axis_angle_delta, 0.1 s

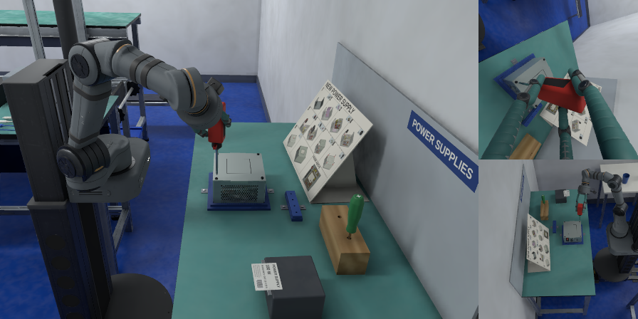R 387 -95 268, 19 79 -58, -38 61 70, 59. Base. Camera 400 -1067 688, 5 87 -48, 100 -4 3

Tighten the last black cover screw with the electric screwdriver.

position: 1.6 0.0 1.3; rotation: 0.63 -0.58 0.51 0.1; gripper: 5.0
base: 0.0 0.0 0.0
